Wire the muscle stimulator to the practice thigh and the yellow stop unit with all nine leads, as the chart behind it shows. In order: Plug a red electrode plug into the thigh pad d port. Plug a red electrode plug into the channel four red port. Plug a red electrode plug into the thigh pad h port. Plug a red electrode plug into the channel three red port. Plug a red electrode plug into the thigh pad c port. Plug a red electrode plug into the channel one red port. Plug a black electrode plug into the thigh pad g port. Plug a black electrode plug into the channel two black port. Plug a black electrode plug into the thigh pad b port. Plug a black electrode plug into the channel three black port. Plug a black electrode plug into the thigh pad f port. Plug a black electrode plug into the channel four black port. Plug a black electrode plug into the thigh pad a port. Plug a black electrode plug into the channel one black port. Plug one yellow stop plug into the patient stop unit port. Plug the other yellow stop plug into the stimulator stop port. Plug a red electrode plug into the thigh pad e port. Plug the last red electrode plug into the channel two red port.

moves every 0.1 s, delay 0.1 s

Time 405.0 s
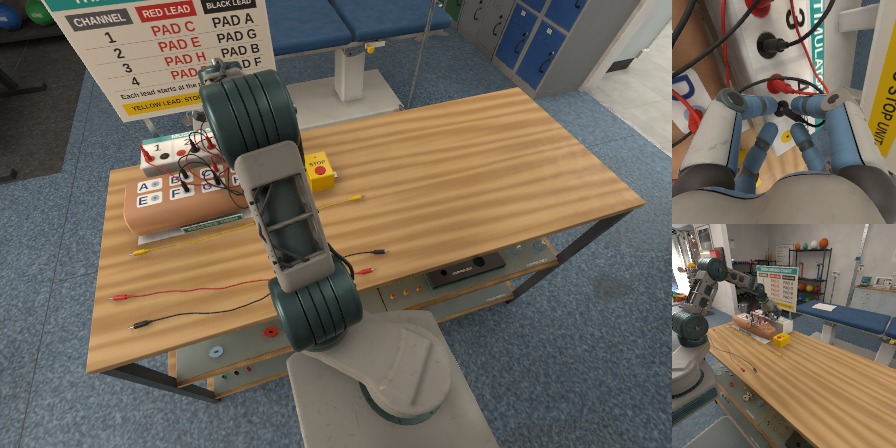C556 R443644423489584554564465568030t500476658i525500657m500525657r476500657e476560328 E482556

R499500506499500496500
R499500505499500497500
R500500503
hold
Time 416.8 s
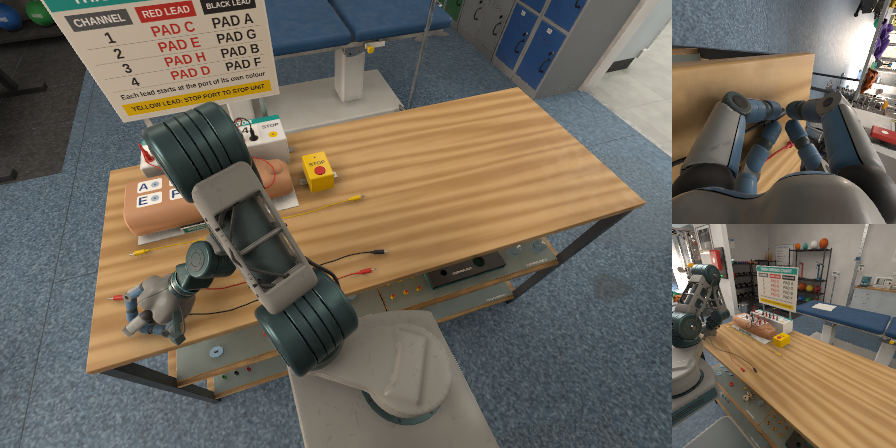C556 R394671302425561474436444553013t500483655i517500655m500515655r482500655e460567321 E482556

R500489499
R500484500t500501500i502500501m500502501r501500500
R500483500
R500489500
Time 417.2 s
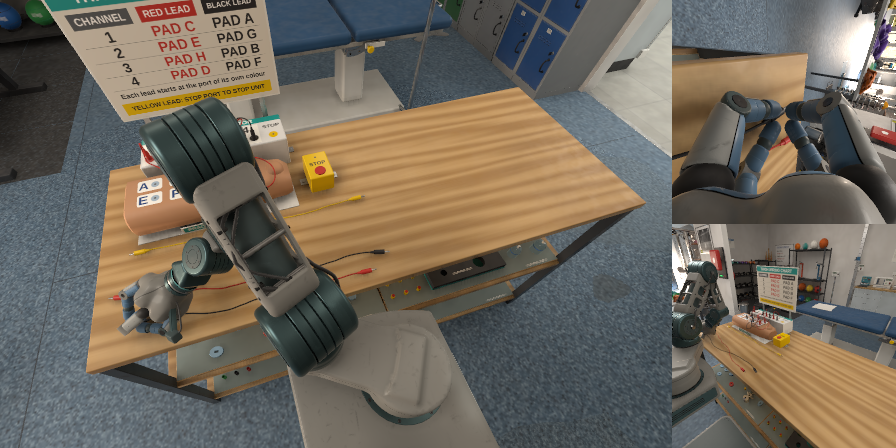C556 R394667301425561474436444552014t500482656i516500655m500515655r481500656e462563318 E482556

R500496500
hold
hold
hold
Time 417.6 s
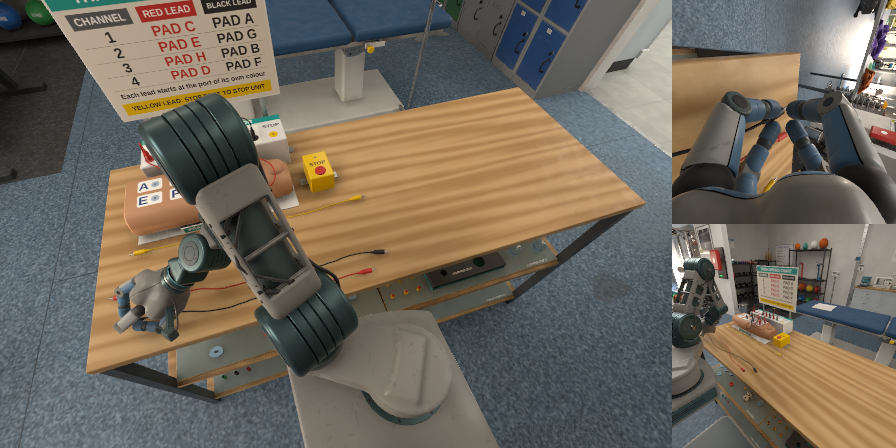C556 R394664301425561474436444552016t500482656i517500655m500516655r481500656e464560315 E482556

R496482502503500501500
R493464504507499501500
R495455506511498501500
R498454510514497500500
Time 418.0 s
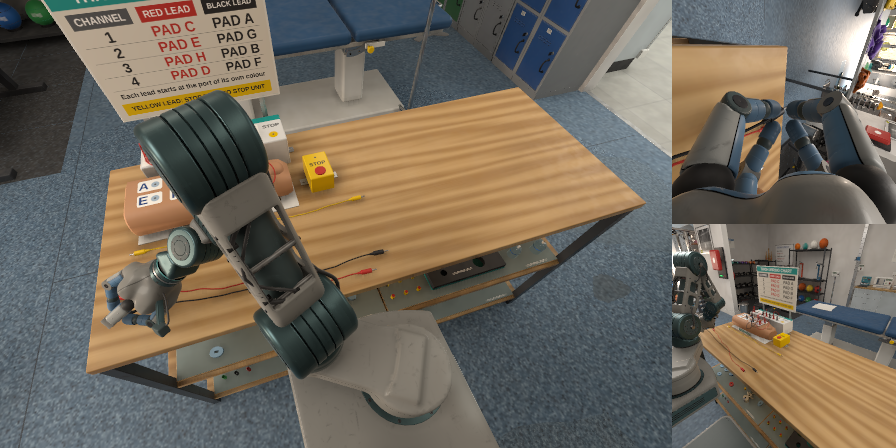C556 R392654303425562477436440548016t500482656i517500655m500516655r481500656e469555308 E482556

R501460514516496499500
R503468516517495498500m500499500r502500499
R502476520518494496500i499500500r503500499
R499480523518494496500t500502499m500498499r504500498
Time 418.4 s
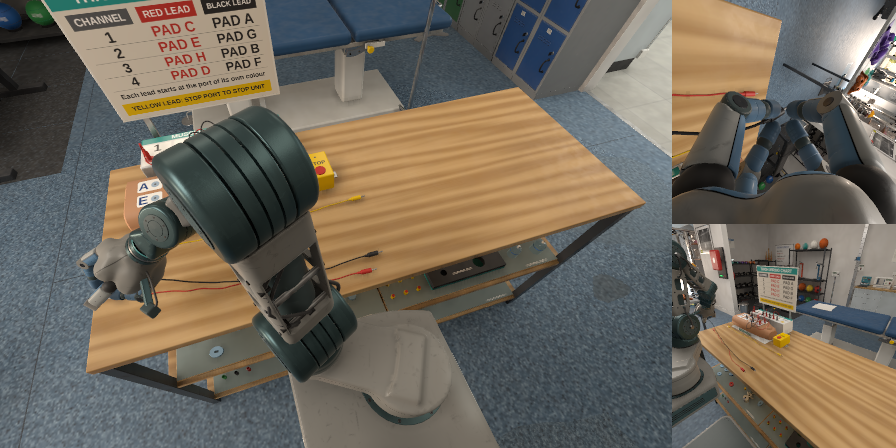C556 R393637311428568489431432525015t500482656i517500655m500516655r481500656e484547289 E482556

R497483524517494496500t500503499i498500499m500498499
R497486525517493495500i498500499m500498499r504500498e500500493
R497488526517493494500
R497489525517493494500
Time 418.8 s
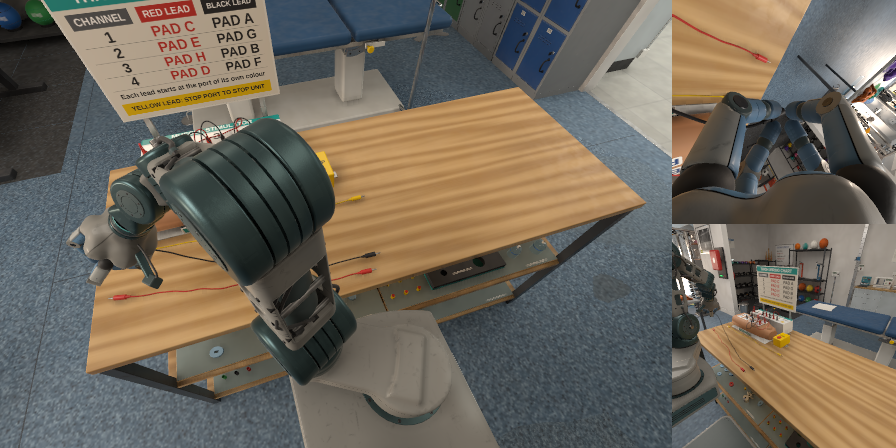C556 R392631320433574499426433503013t500482656i516500655m500514655r482500656e485547286 E482556

R497490526516493494500
R497491527516493494500
R496492527516493493500
R497493527516493492500
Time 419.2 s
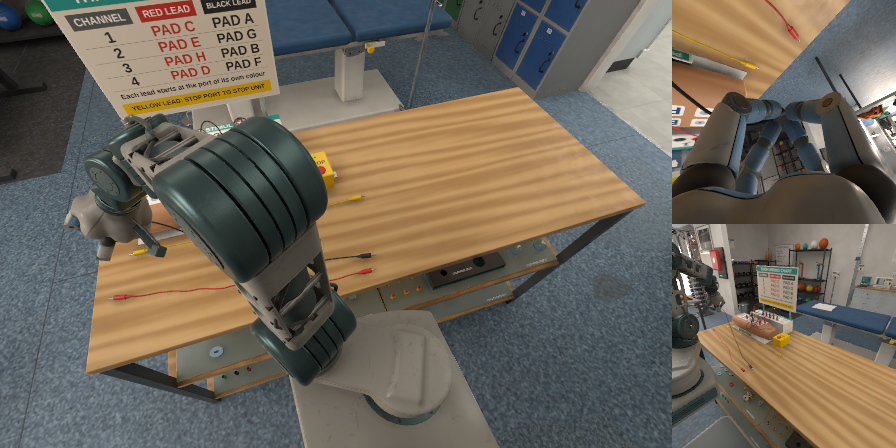C556 R391627332439579510421442479013t500482656i515500655m500514654r482500656e484547287 E482556

R497494527515493492500
R497494527515493492500
R496494527515493492500
R497495526515492491500
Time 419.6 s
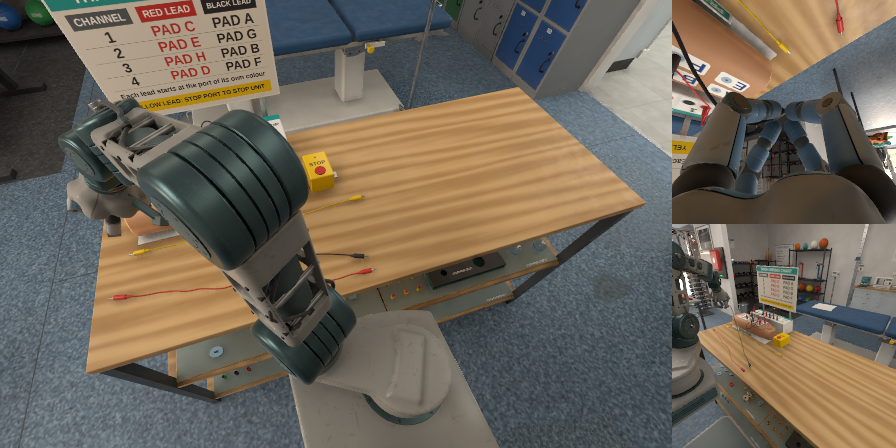C556 R390625344448582522419459459013t500483656i515500655m500514654r482500656e480548290 E482556

R497496526514492491500
R497496527514492491500
R497497526514492490500
R496498526514492490500
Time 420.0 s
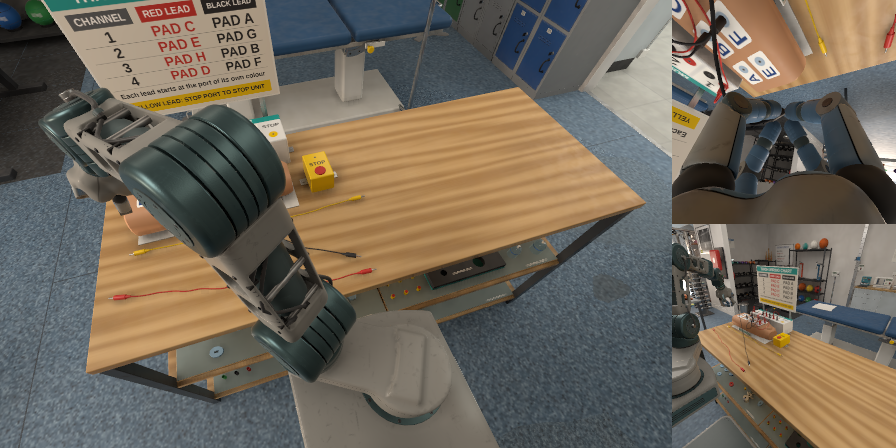C556 R389623356456583533421481442012t500483656i515500655m500514654r482500656e475549293 E482556

R497499526513493489500
R497500526513493489500
R497501524513492489500
R497503524512492488500
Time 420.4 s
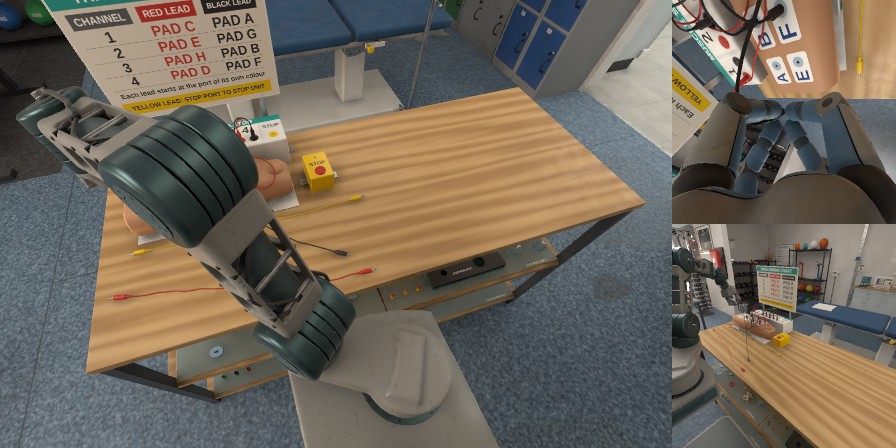C556 R388623367465582544427506431012t500483656i515500655m500514654r482500656e468552297 E482556

R497506524512492487500
R497510522511492487500
R497516516509493487500
R498523512507494488500
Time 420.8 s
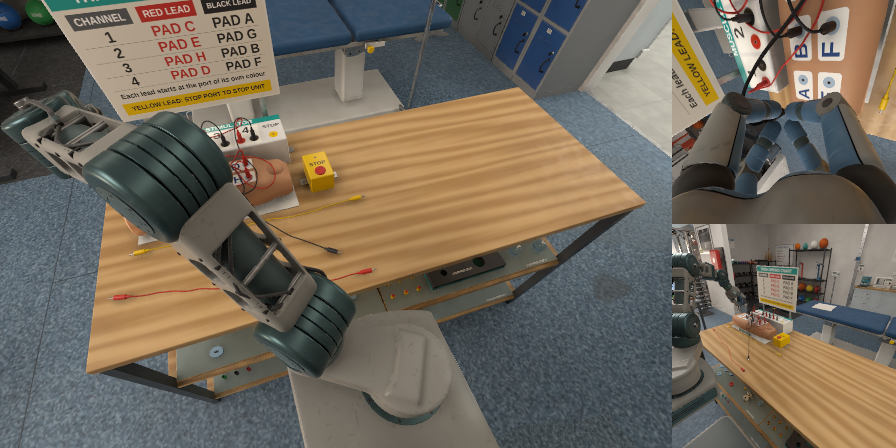C556 R386627378476580554442533426012t500483656i515500655m500514654r482500656e458558302 E482556

R499524506505495491500
R500520502503497495500
R501511500t500501500i502500501m500502501r502500500
R500503500501500499500
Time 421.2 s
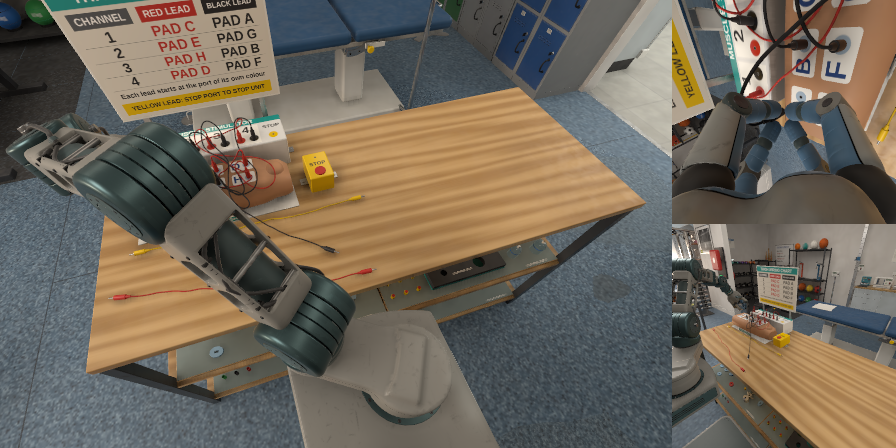C556 R386635380481580557449542425013t500482656i515500655m500514655r481500656e453561303 E482556

R500500500
Rm500500501
hold
hold
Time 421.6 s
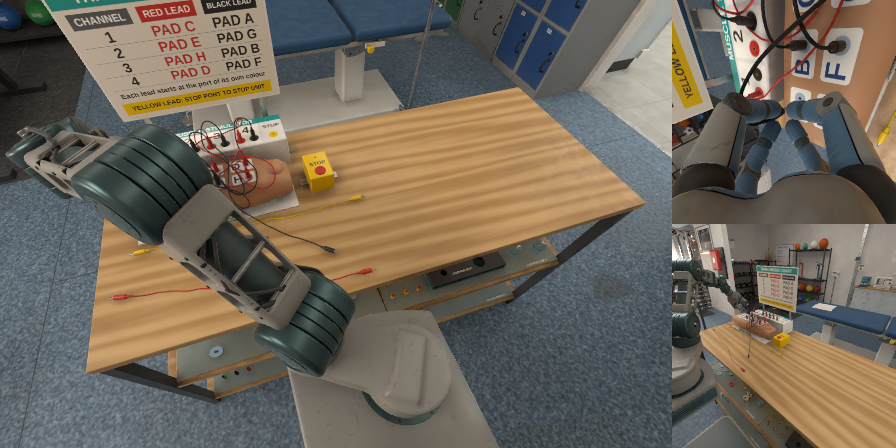C556 R386635380481580558449542425014t500482657i517500655m500515656r481500657e453562303 E482556

R500505499
R501512499501500499500
R501515499502500498500
R501515498502500498500
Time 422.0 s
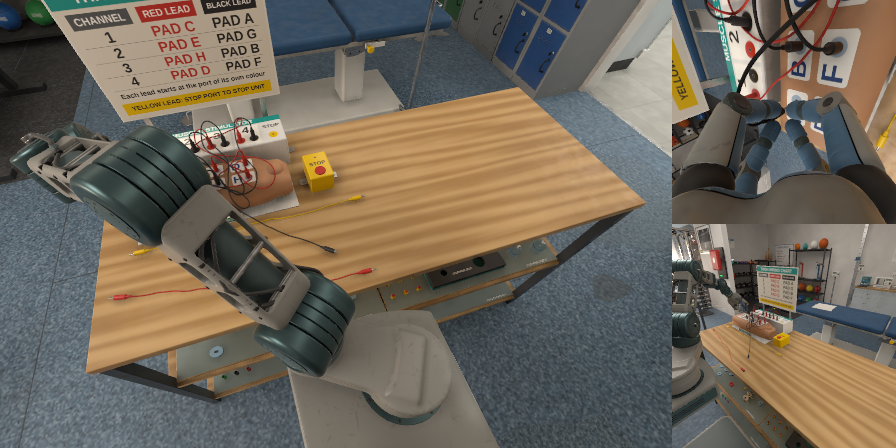C556 R387639380482579559450544426014t500482657i517500655m500515656r481500657e452563303 E482556

R501513499
R501509500
R501505500
hold
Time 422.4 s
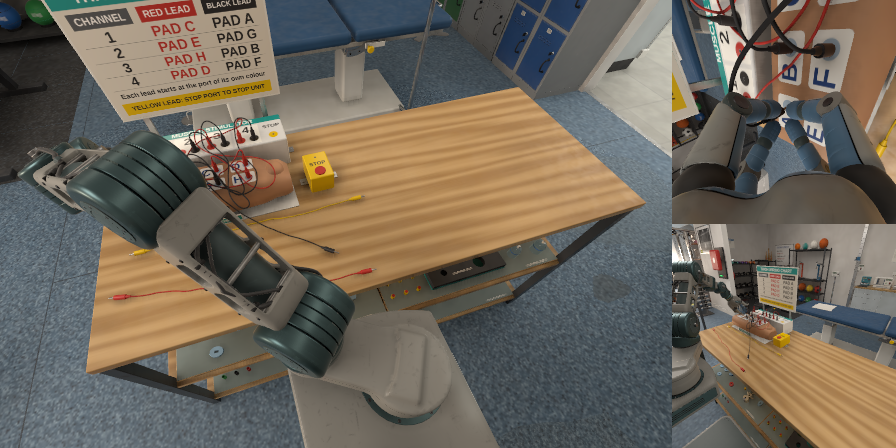C556 R387643379483579560450545426014t500482657i517500655m500515656r481500657e450564303 E482556

R500500500
hold
hold
hold
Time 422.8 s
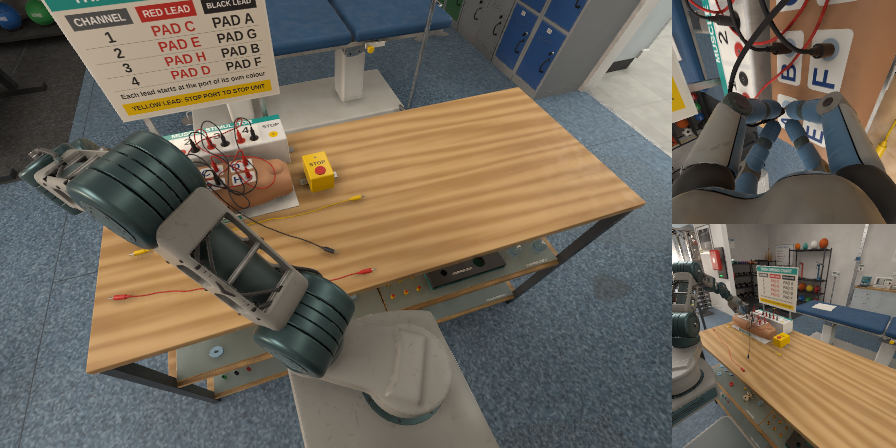C556 R387644379483579559450545426014t500482657i517500655m500515656r481500657e450564303 E482556

hold
hold
hold
hold
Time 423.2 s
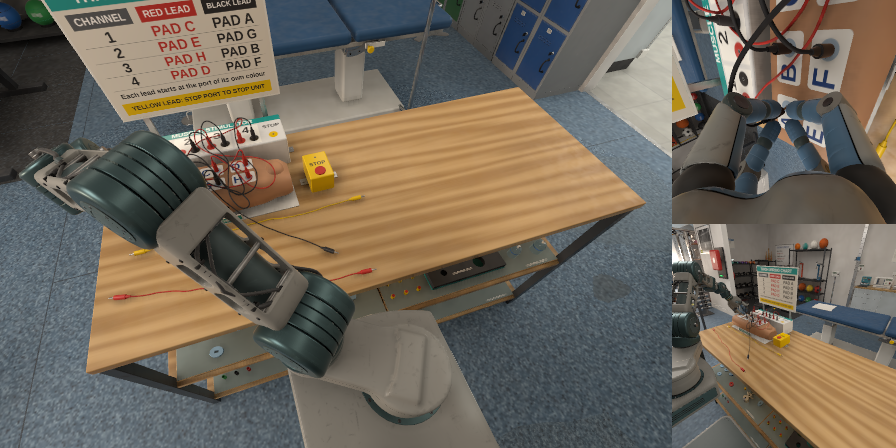C556 R387644379483579559450545426014t500482657i517500655m500515656r481500657e450564303 E482556

hold
hold
R500500501
R500501502t500503499i498500500m500498499r504500498
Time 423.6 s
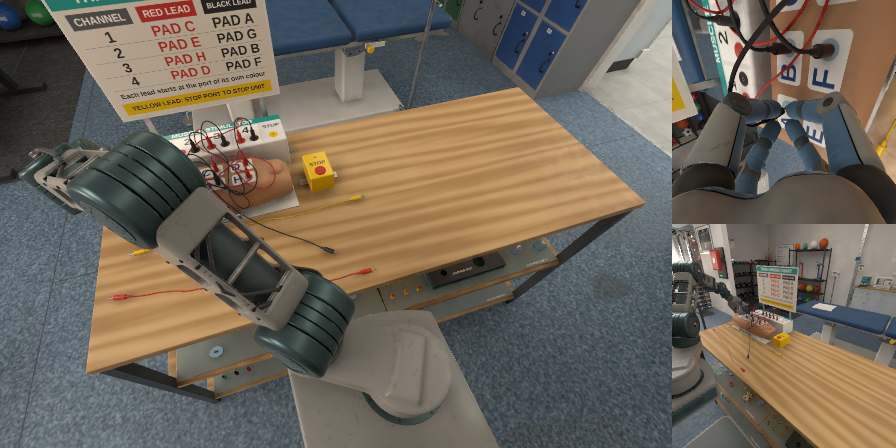C556 R387644380483579559450545426014t500482657i517500655m500515656r481500657e450564304 E482556

R499502502i497500499r505500497
Rt500504499m500497499
R498501500500500501500i498500499m500498499r505500498
R499501501
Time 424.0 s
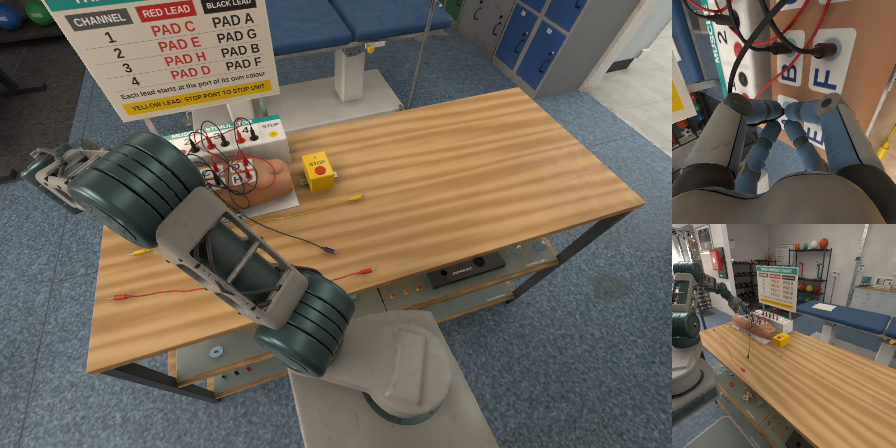C556 R386644380483579559450545426011t500483657i515500655m500513655r482500656e450564304 E482556

R500502501
R500502500
hold
hold
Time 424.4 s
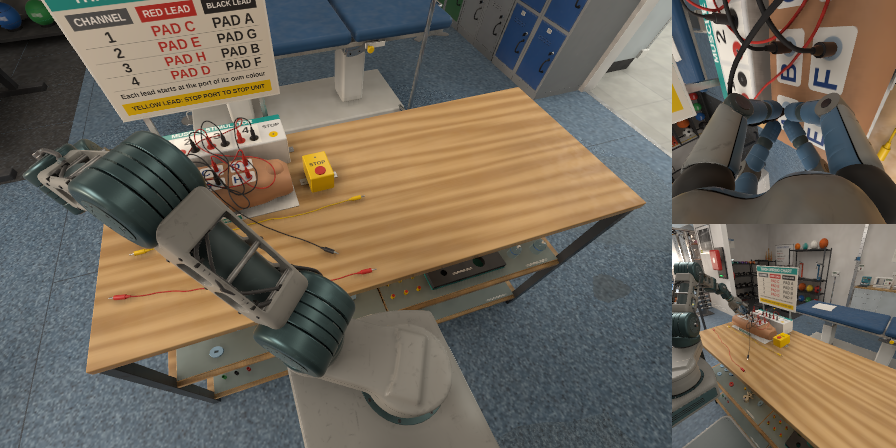C556 R386645380483578559450545426010t500483657i514500654m500512655r482500656e450565304 E482556

R501501501
R503502501
hold
hold
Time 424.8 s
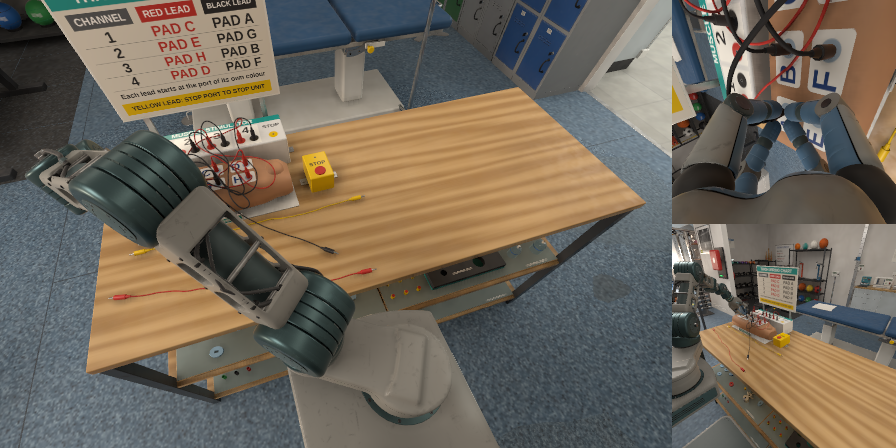C556 R387645380482578560450545426010t500483657i514500654m500512655r482500656e450564304 E482556

R498502500
R496502499t500504498i498500499m500498499r507500497
Rt500505498i496500499m500497499r508500497
R498501499t500506497i495500498m500496498r509500496
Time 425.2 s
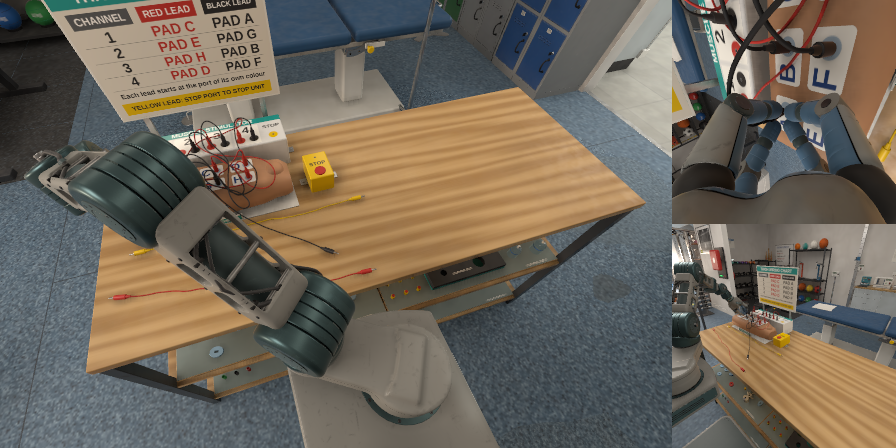C556 R386646380482578560449545426009t500484657i513500654m500512654r482500656e449565304 E482556

Rt500507496i495500497m500495497r511500495
Rt500508496i494500497m500494497r512500494
Rt500508496i493500496m500493496r513500493
R502501501
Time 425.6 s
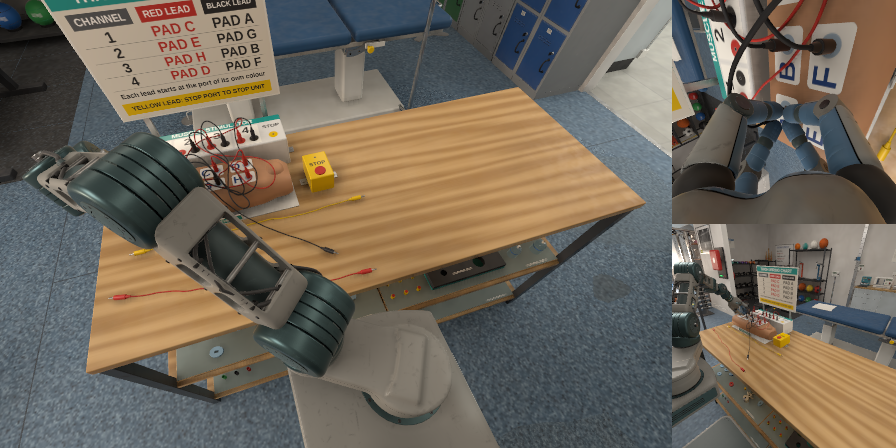C556 R386646380483578560450545426006t500485656i511500653m500510653r483500656e449565304 E482556

R504501502
R504501502r513500494
hold
R499501500
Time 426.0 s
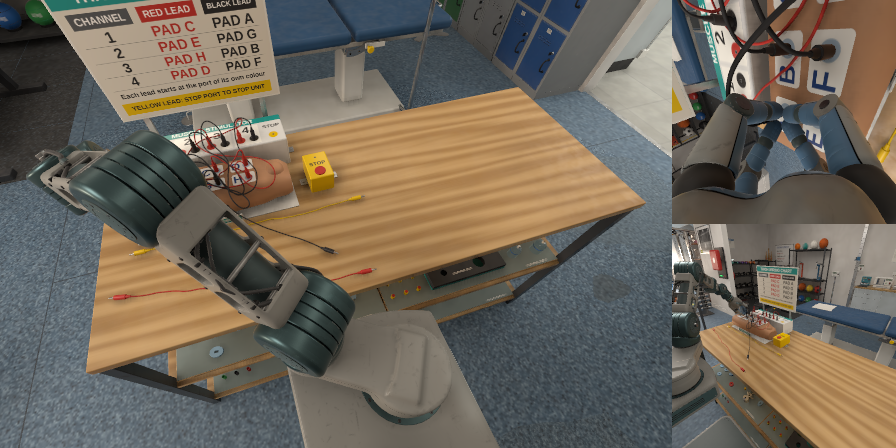C556 R387646380482578560450545426006t500485656i511500653m500509653r483500656e450565304 E482556

R497501499
R497502499
hold
R500501500
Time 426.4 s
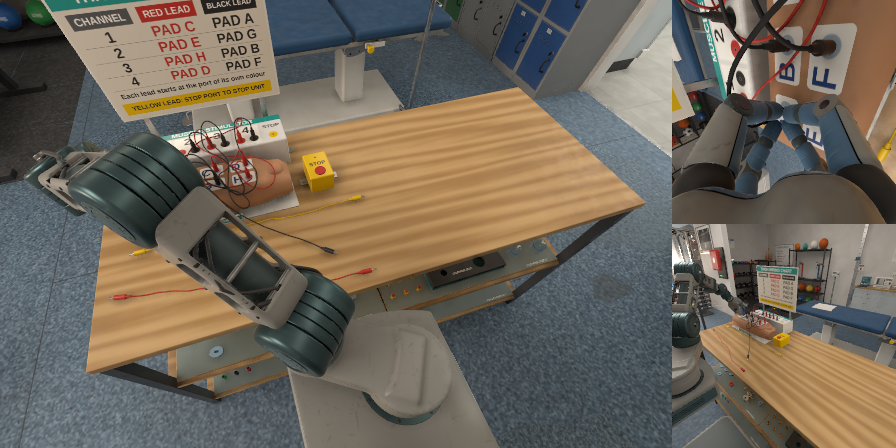C556 R386646380482578560449545426006t500485656i511500653m500509653r483500656e449565304 E482556

R501501501
R502501501
hold
hold
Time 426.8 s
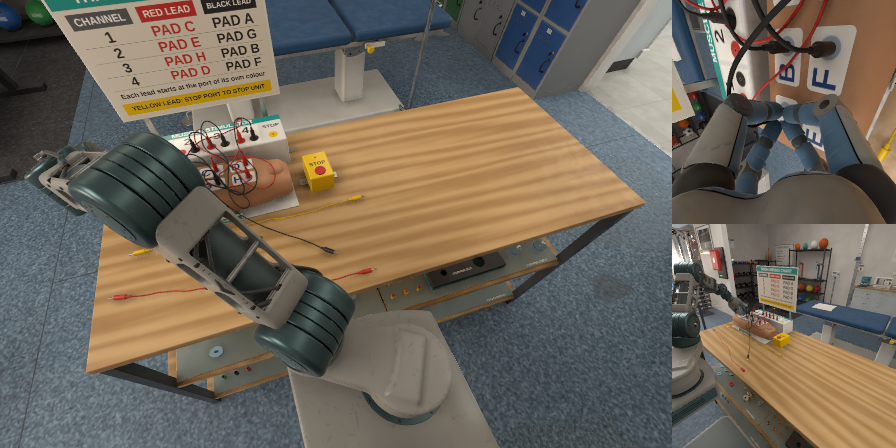C556 R386646380482578560450545426006t500485656i511500653m500509653r483500656e449565304 E482556

hold
Rt500505497i496500498m500497498r510500495
Rt500498499i504500501m500505501r502500498
Rt500492502i512500504m500513504r494500501
Rt500491502i513500504m500514504r493500501
Rt500492502r492500502
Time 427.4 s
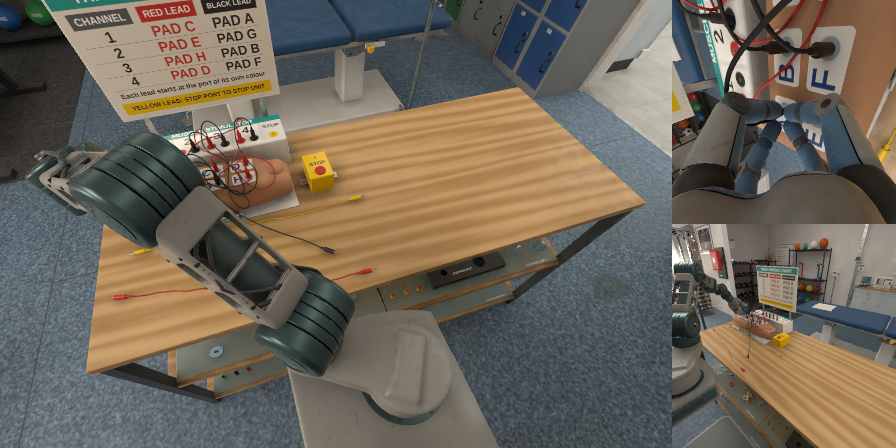C556 R386646380482578559450545426014t500482656i515500655m500514655r482500656e450565304 E482556

Rt500497500r496500501
hold
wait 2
R500499500
R499499502498500499500m500501500
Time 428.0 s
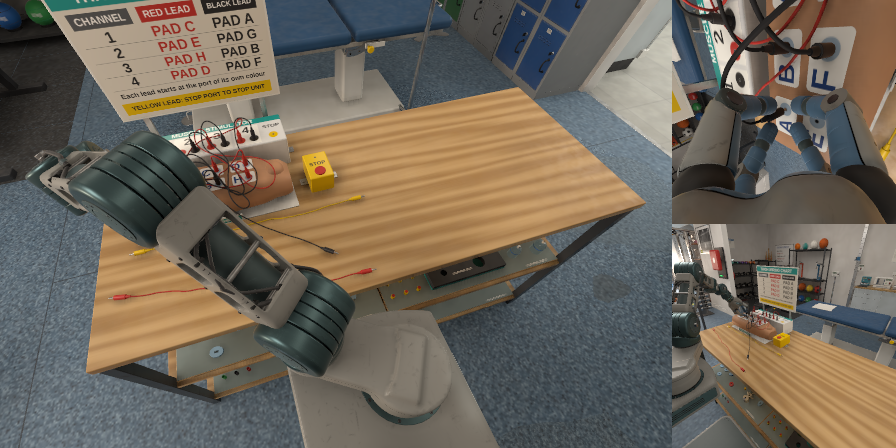C556 R386646380483579559450545426030t500475657i524500657m500524657r475500658e450565305 E482556

R498498505495500499500
R498498507493500499500
R499498507493500498500
R498498505495499499500
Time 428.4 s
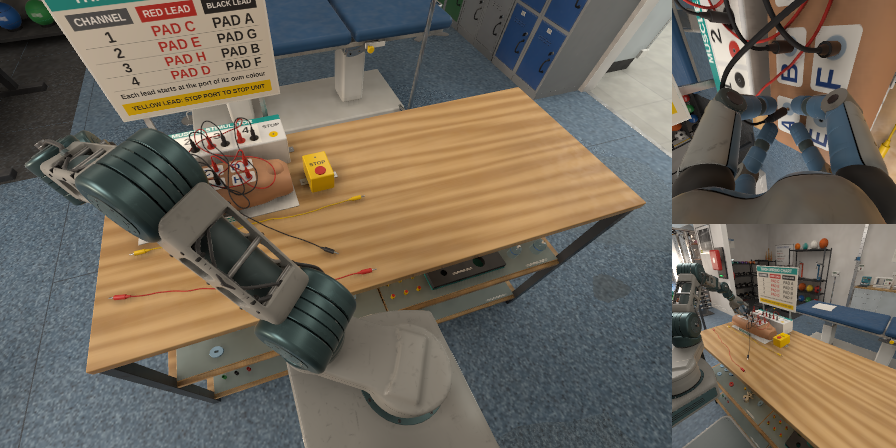C556 R386646382484582555450541424030t500475657i525500657m500525657r475500658e449566307 E482556

R499499502
R501499500499500500500
hold
Rt500500501
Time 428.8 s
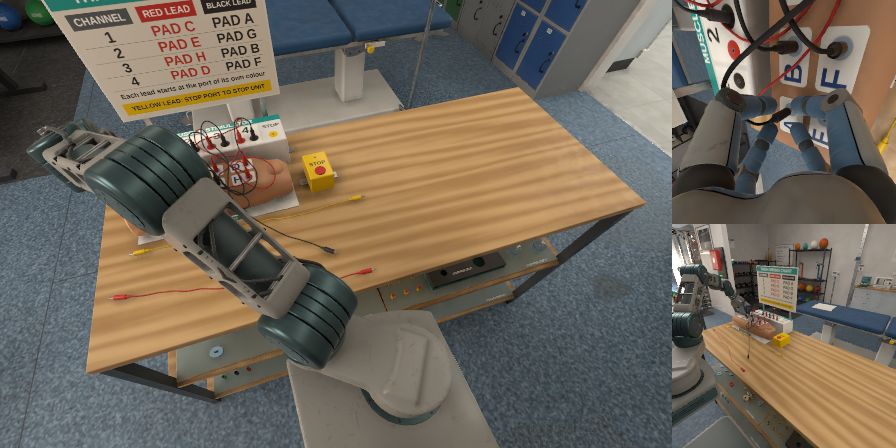C556 R385645383484585550451538421031t500475657i525500657m500525657r475500658e449567310 E482556

R500500501
hold
hold
hold
